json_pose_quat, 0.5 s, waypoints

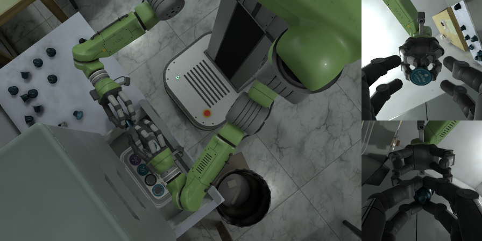R 451 13 239, 10 99 8, -53 -1 85, 0, tips 19 -5 147, 18 8 147, -18 7 147, -18 -5 147. L 440 57 233, -3 -100 -3, 54 1 -84, 54, tips 19 35 146, 18 -35 146, -18 -35 147, -18 35 146. Base. Camera 371 178 1230, -5 -6 -100, -78 63 0
{"right": {"position": [0.451, 0.013, 0.239], "rotation": [0.238, -0.151, 0.661, 0.695], "gripper": 0.000, "thumb": [0.019, -0.005, 0.147], "index": [0.018, 0.008, 0.147], "middle": [-0.018, 0.007, 0.147], "ring": [-0.018, -0.005, 0.147]}, "left": {"position": [0.440, 0.057, 0.233], "rotation": [0.186, 0.212, 0.687, -0.670], "gripper": 0.054, "thumb": [0.019, 0.035, 0.146], "index": [0.018, -0.035, 0.146], "middle": [-0.018, -0.035, 0.147], "ring": [-0.018, 0.035, 0.146]}, "base": [0.000, 0.000, 0.000]}

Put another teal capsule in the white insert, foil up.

{"right": {"thumb": [0.018, 0.001, 0.144], "index": [0.018, 0.000, 0.143], "middle": [-0.018, 0.000, 0.144], "ring": [-0.018, 0.002, 0.144]}, "left": {"position": [0.437, 0.031, 0.231], "rotation": [0.185, 0.211, 0.687, -0.670], "gripper": 0.046, "thumb": [0.019, 0.030, 0.146], "index": [0.018, -0.029, 0.146], "middle": [-0.018, -0.029, 0.147], "ring": [-0.018, 0.030, 0.146]}}
